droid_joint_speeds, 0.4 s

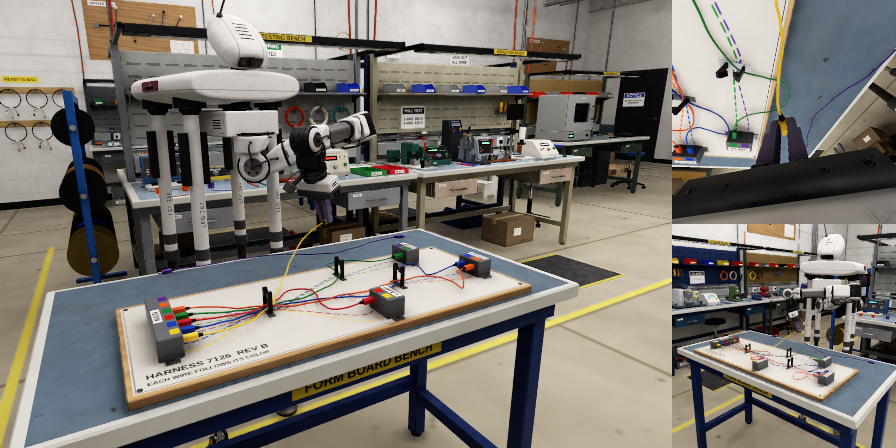R joints -46 108 84 118 73 106 5, 626 -39 157, -7 33 -94, -98 -21 0, 11. Torso joints 614. Base. Camera 1488 -805 437, -71 66 -25, 68 73 -1

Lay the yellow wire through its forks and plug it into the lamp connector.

[0.06, -0.02, 0.00, -0.33, 0.33, 0.01, 1.00, 1.00, 0.000, 0.000, 0.000, 0.000]
